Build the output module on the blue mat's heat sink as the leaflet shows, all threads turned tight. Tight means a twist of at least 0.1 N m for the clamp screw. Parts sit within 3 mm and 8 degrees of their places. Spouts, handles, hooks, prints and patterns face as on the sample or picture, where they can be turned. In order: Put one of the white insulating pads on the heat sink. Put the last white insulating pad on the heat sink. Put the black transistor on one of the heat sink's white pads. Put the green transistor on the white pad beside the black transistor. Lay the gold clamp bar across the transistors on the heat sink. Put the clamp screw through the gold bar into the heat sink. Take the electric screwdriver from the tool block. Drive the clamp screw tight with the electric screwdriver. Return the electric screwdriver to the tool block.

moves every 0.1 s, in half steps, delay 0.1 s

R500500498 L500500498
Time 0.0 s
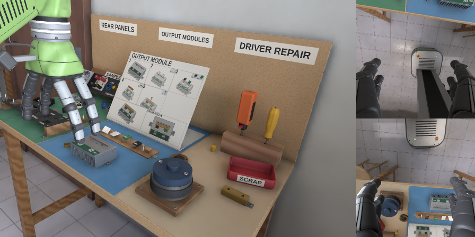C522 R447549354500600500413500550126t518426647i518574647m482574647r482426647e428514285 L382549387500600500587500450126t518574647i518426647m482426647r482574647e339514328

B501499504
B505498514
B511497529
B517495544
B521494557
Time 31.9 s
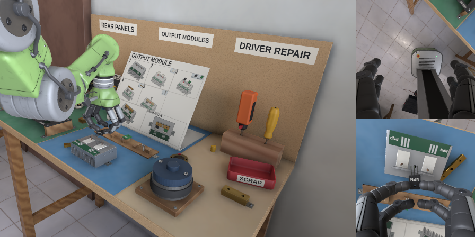C522 R445589428501600501407500537014t518484631i518514631m482510629r482490629e441535351 L346549401500600500600500503126t518574647i518426647m482426647r482574647e341513329

R467502485
R486500493
R496500498t500501499m500501500r500499500
hold
hold
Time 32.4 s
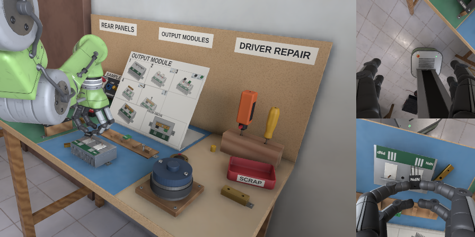C522 R439590426500600501407500537014t518484631i518515631m482511630r482489630e440535349 L346549401500600500600500503126t518574647i518426647m482426647r482574647e341513329

R502498498500506500500
R502498498500512500500i500497499
R502500496500520500500t500502499m500499499r500501499
R502500496500528500500i500496498
R504500496500528500500t500503499m500498499r500502499
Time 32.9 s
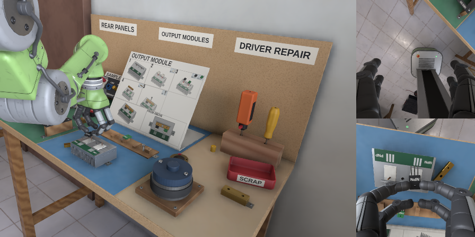C522 R439590425500600500412500547014t518484631i518514631m482511630r482489630e440536349 L346549401500600500600500503126t518574647i518426647m482426647r482574647e341513329

R504500496500522500500
R502502496500512500500i500495498
R500504498500506500500i500496498
R500508498t500502499m500500501r500500501
R500512498m500501501r500499501
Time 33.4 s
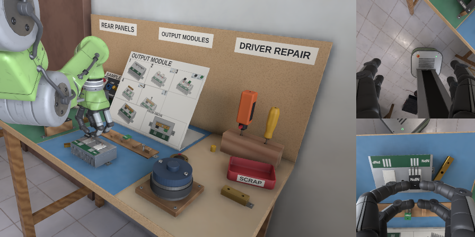C522 R440591425500600500419500559014t518484631i518514631m482510629r482490629e440536348 L346549401500600500600500503126t518574647i518426647m482426647r482574647e341513329

R500516498i500497499
R500518498
R500512498i500498499m500501500r500499500
R500504498
Rt500501499
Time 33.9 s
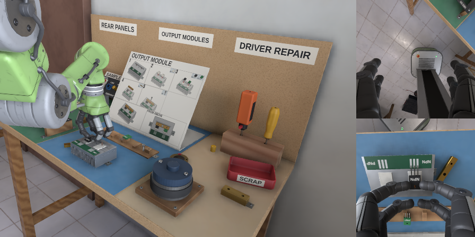C522 R440594425500600500419500559014t518484631i518514631m482511630r482489630e440537348 L346549401500600500600500503126t518574647i518426647m482426647r482574647e341513329

hold
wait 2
Ri500499499
Rt500500501i500500501
Rt500499500i500501500m500501500r500499500
Rt500498500i500502500m500502500r500498500
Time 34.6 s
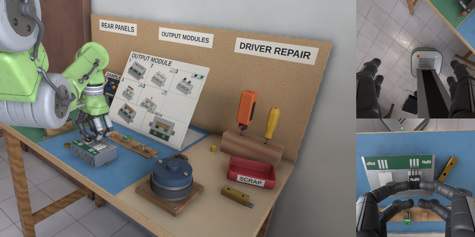C522 R440595425500600500419500559014t518484631i518514631m482511630r482489630e440537348 L346549401500600500600500503126t518574647i518426647m482426647r482574647e341513329

Rt500497500i500503500m500503500r500497500
Rt500496500i500505500m500507501r500493501
Rt500498500
hold
Ri500501499
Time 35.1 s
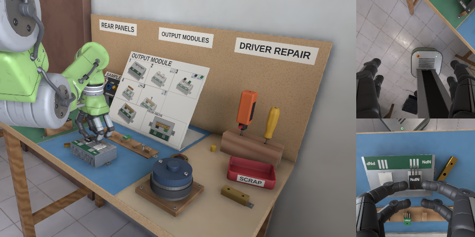C522 R440595425500600500419500559023t518480631i518519631m482518631r482482631e440537348 L346549401500600500600500503126t518574647i518426647m482426647r482574647e341513329

hold
R500492498m500501500r500499500
R500480498
R506468504
R519460515500502500500
R537470533500504500500
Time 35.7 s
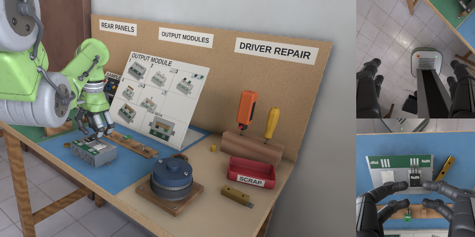C522 R440591425500600500419500559023t518480631i518520630m482519631r482481631e440536349 L346549401500600500600500503126t518574647i518426647m482426647r482574647e341513329

R556494548500506500500
R564518558500508500500
R566526560500508500500
R562528556502508500500
R556526548502506500500
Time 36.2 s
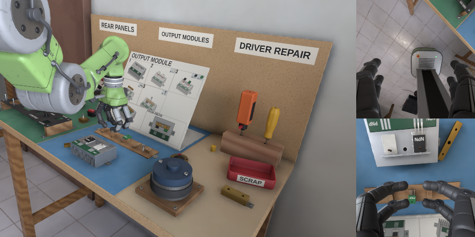C522 R454591438500600500423500563023t518480631i518520630m482519631r482481631e443534362 L346549401500600500600500503126t518574647i518426647m482426647r482574647e341513329

R545522538502506498500
R533516529502504498500
R521510515
R508504506
hold
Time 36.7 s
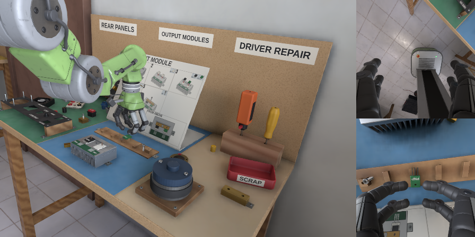C522 R465596447500600500425500566023t518480631i518520630m482519631r482481631e448532372 L347549401500600500600500503126t518574647i518426647m482426647r482574647e341513329

R498498498
hold
hold
R500510498
R500520498
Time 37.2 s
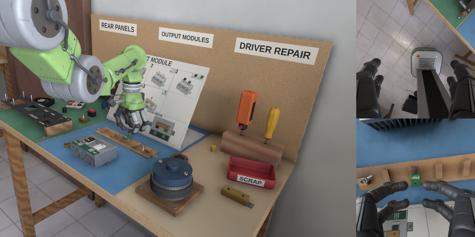C522 R465596447500600500425500566023t518480631i518520630m482519631r482481631e448532372 L346549401500600500600500503126t518574647i518426647m482426647r482574647e341513329

R498526498500498500500
R498522500
R498514498500498500500
R500504498
hold
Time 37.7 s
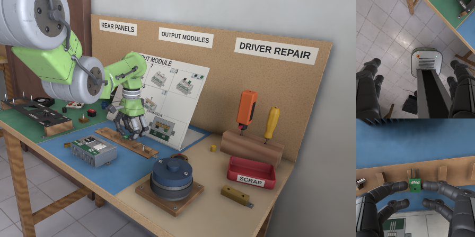C522 R465602447500600500424500565023t518480631i518520630m482519631r482481631e448533372 L347549401500600500600500503126t518574647i518426647m482426647r482574647e341513329

hold
Rt500503500i500497500m500497500r500503500
Rt500506500i500495501m500495500r500505500
Ri500495501m500495500r500505500
Rt500500499i500499499m500499499r500501499
Rt500501498i500496497m500497498r500503498
Ri500495496m500496497r500504497
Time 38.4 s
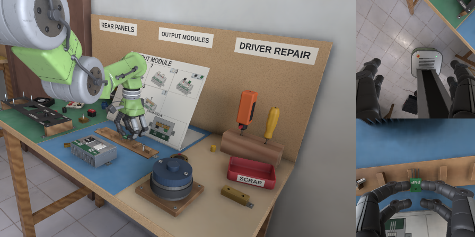C522 R465602447500600500424500565016t518485631i518516631m482515631r482485631e448533372 L347549401500600500600500503126t518574647i518426647m482426647r482574647e341513329

R500496498t500503499i500495498m500495498r500505498
R500484496t500504499i500495498m500495498r500505498
R498468494i500494498
R494448488t500505498
R489436476i500493498m500498500r500502500
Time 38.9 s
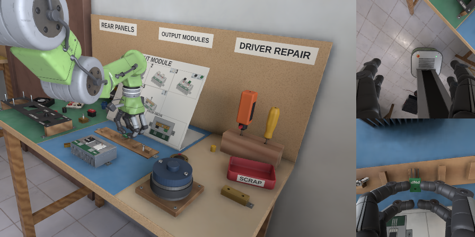C522 R465599447500600500424500565014t518485631i518515630m482510628r482490628e448532371 L347549401500600500600500503126t518574647i518426647m482426647r482574647e341513329

R478444455500496500500
R467464431500494500500
R461486415498494500500t500504498i500494497m500501501r500499501
R459500412498494500500t500503498i500495498m500502501r500498501
R459506415498492502500i500496498m500503501r500497501
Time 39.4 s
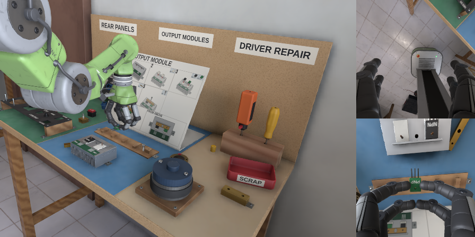C522 R459588434500600501422500563014t518485631i518515631m482508628r482492628e444534358 L346549401500600500600500503126t518574647i518426647m482426647r482574647e341513329

R463508423t500502499i500497499m500503502r500497502
R472506441498496500500
R482504457498496500500i500498499m500502501r500498501
R491502476t500501499
hold
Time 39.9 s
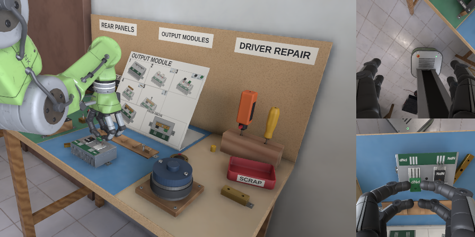C522 R450589417500600500419500559014t518485631i518515631m482511630r482489630e440537341 L346549401500600500600500503126t518574647i518426647m482426647r482574647e341513329

hold
Rt500502499i500497498
Rt500503499i500495497m500498499r500503499
R500502498i500494497m500497499
R500506498502498498500t500504498m500496498r500504498
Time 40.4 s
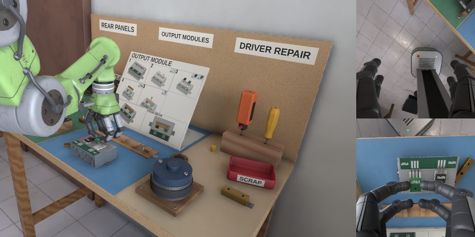C522 R450590416500600500419500559014t518485631i518515631m482512630r482488630e440537341 L346549401500600500600500503126t518574647i518426647m482426647r482574647e341513329

R500510498m500498499r500502499
R500514498t500504498i500495498r500499500
R500518498t500503498i500496498m500502501
R500518498r500498501
R500512498t500502499i500497499r500498501
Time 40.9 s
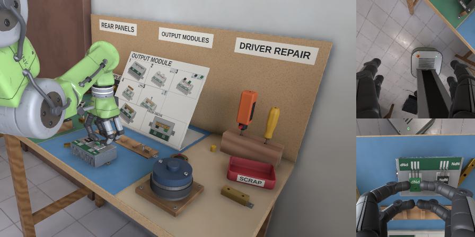C522 R450593416501600501419500558014t518485631i518515631m482509628r482490629e440537340 L346549401500600500600500503126t518574647i518426647m482426647r482574647e341513329

Rm500502501
hold
Ri500498499r500499501
Rt500501499
Rt500501500i500499500r500499500
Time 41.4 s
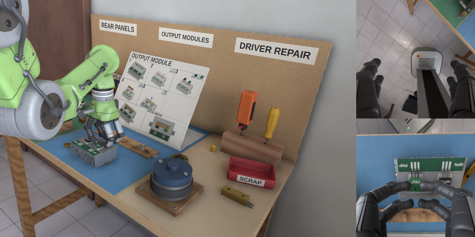C522 R450594416501600501419500558014t518485631i518515631m482512630r482489630e440538340 L346549401500600500600500503126t518574647i518426647m482426647r482574647e341513329

Rt500499500i500501500
Rt500498500i500502500m500501500
Rt500497500i500503500m500502500r500498500
Rm500505500r500496500
Rr500495501
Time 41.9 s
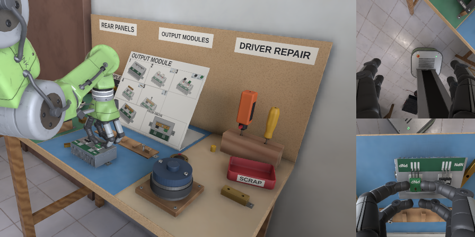C522 R450594416501600501419500558017t518483631i518516631m482512630r482487630e440538340 L346549401500600500600500503126t518574647i518426647m482426647r482574647e341513329

Rm500504501
R500496498
R500482498
R494468500500502500500e500486502 Le500502500
R472460505500510498500
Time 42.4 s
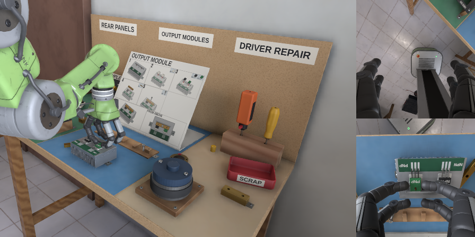C522 R450593416501600501419500558020t518482631i518518631m482517631r482483630e440538340 L346549401500600500600500503126t518574647i518426647m482426647r482574647e341513329

R444466510496520496500
R417482515494530494500
R399498520492538494500
R391510522492540494500
R395518522492538496500
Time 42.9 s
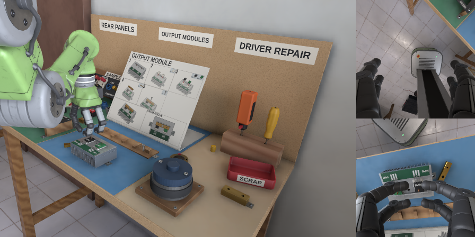C522 R434587420504600497432506573020t518482631i518518631m482517631r482483631e439535346 L346549401500600500600500503126t518574647i518426647m482426647r482574647e341514329

R409532517494534496500
R426546513494528498500
R450548508496518500500
R472540505498510502500
R490522500
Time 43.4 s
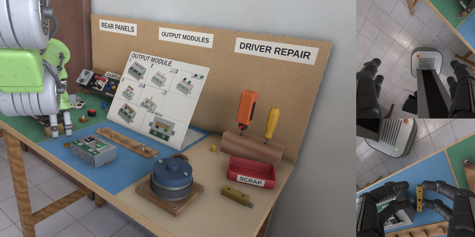C522 R413596424507599489454513588020t518482631i518518631m482517631r482483631e433536358 L346549401500600500600500503126t518574647i518426647m482426647r482574647e341514329

hold
R502500498
hold
R500502498e500514498
R500510498e500514498
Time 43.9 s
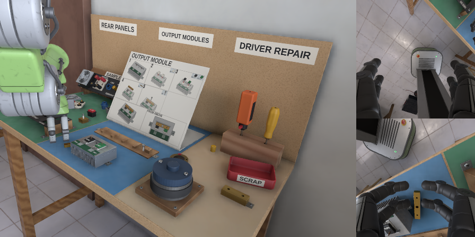C522 R411599424506599488456513589020t518482631i518518631m482517631r482483631e432537359 L346549401500600500600500503126t518574647i518426647m482426647r482574647e341514329

R500520498
R502524500
R502526498
R502514498
hold
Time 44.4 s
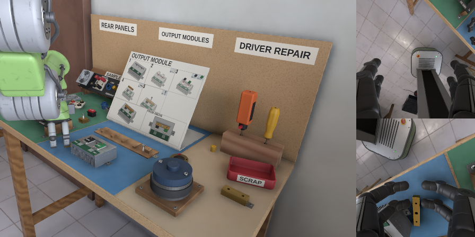C522 R412604424506599488456513589020t518482631i518518631m482517631r482483631e432539359 L346549401500600500600500503126t518574647i518426647m482426647r482574647e341514329

R500500498
hold
Rt500504499i500496499m500497500r500503500
Rt500507499i500494499m500495500r500505500
Rt500506500
Rt500504500i500495500m500495500r500505500
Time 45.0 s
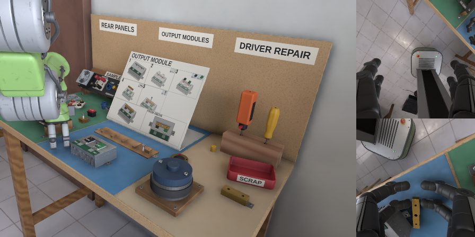C522 R411605424506599488455513589014t518485630i518515631m482515631r482485631e432539359 L346549401500600500600500503126t518574647i518426647m482426647r482574647e341514329

Rt500498500i500499500m500499499r500501499
Rt500500498i500497498m500496497r500504497
Ri500497497m500496497r500505497
Rt500503499i500496498m500495498r500506498
Ri500497499m500494498r500506498
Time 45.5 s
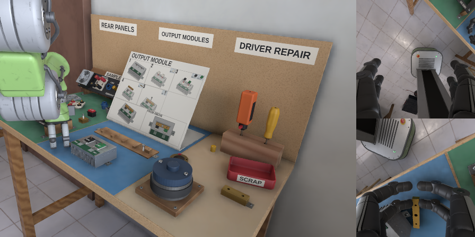C522 R411605424506599488455513589006t518488629i518510628m482512630r482487630e432539359 L346549401500600500600500503126t518574647i518426647m482426647r482574647e341514329

Ri500497499m500494497r500507497
Rt500502499i500497499m500493497r500508497
Ri500497499m500492496r500508496
R500500498r500509496
R490500494
R478500489
R463500483
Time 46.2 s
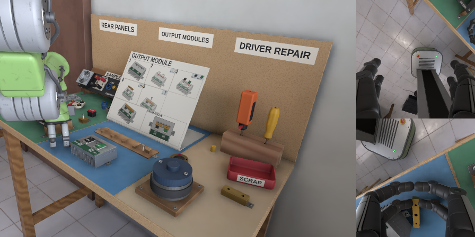C522 R411605424506599489456513589000t518491628i518505627m482512630r482487630e432539358 L346549401500600500600500503126t518574647i518426647m482426647r482574647e341514329

R455500480
R457500482
R465500485
R480500491
hold
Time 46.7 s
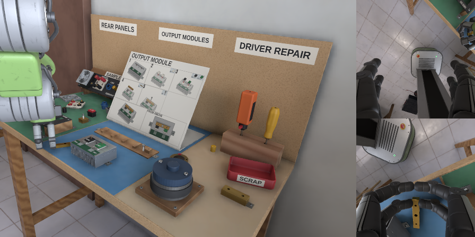C522 R402605421506599489455513589000t518491628i518505627m482512630r482487630e430539358 L346549401500600500600500503126t518574647i518426647m482426647r482574647e341514329

hold
hold
Ri500501500m500493497r500508496
Rt500497501i500505501m500498498r500503498
Rt500493502i500510503m500503500r500497500
Rt500492502i500511503m500505500r500495500
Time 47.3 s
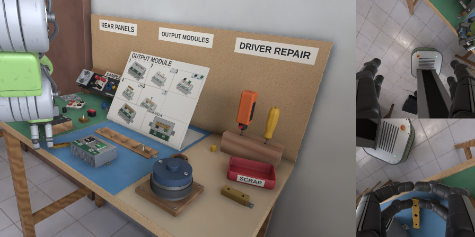C522 R401605420506599488455513589002t518490629i518508628m482512630r482487630e430539358 L346549401500600500600500503126t518574647i518426647m482426647r482574647e341514329

Rm500506501
Rm500504501
hold
hold
R506496502502500500500
R518492507506500502500
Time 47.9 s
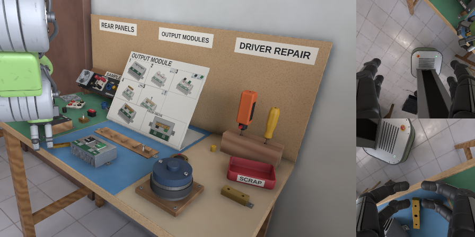C522 R401605420506599488455513589019t518483630i518517630m482518631r482482630e430539358 L346549401500600500600500503126t518574647i518426647m482426647r482574647e341514329

R531492513510500506500
R539494517512502508500
R539498517514502505500
R533504513512502506500
R522506507508500504500
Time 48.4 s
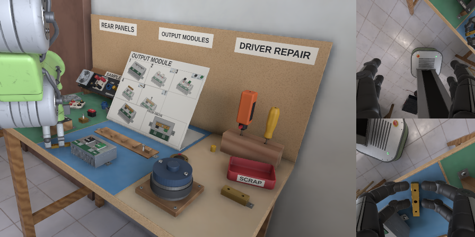C522 R409604425501600498456502590019t518483630i518517630m482518631r482482630e433540354 L346549401500600500600500503126t518574647i518426647m482426647r482574647e341514329

R510502504
hold
hold
hold
Rt500506500i500495500m500495500r500505500
hold
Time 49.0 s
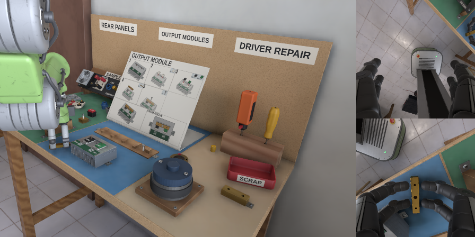C522 R411604426500600500456500590019t518483630i518517630m482518631r482482630e435541352 L346549401500600500600500503126t518574647i518426647m482426647r482574647e341514329

Rm500495500r500505500
Rt500499500i500499500m500499500r500501500
Rt500501499i500496498m500496498r500504498
Rt500505497i500491495m500491495r500509495
Rt500509495i500486492m500486492r500514492
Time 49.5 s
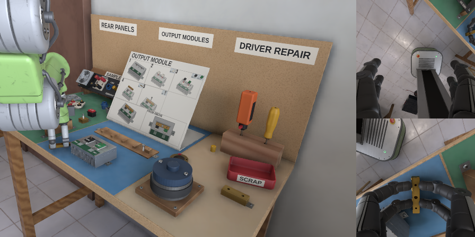C522 R411604425500600500456500590010t518487630i518513630m482513630r482487630e435541352 L346549401500600500600500503126t518574647i518426647m482426647r482574647e341514329

hold
R502492498
R504478498
R506454498
R510434496
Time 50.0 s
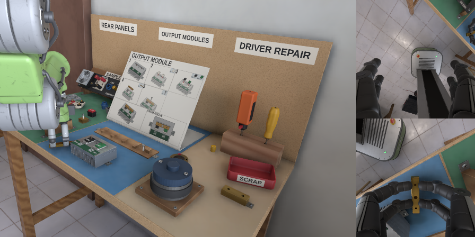C522 R411602425500600500456500590008t518488630i518512630m482512630r482488630e435541352 L346549401500600500600500503126t518574647i518426647m482426647r482574647e341514329

R518426493500490500500
R528434491500472500500
R534456491500454498500
R536480491500442498500
R536496491498438498500
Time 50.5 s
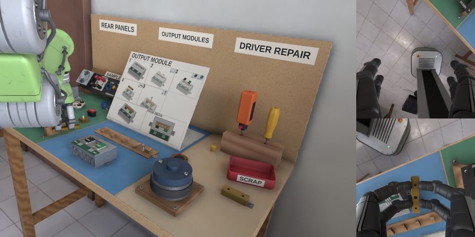C522 R416587424500600501441499581008t518488630i518512630m482512630r482487630e436538350 L346549401500600500600500503126t518574647i518426647m482426647r482574647e341514329

R534502491498436500500
R534502491500436500500
R534502491500436500500
R536502489500436498500
R536502489500436498500
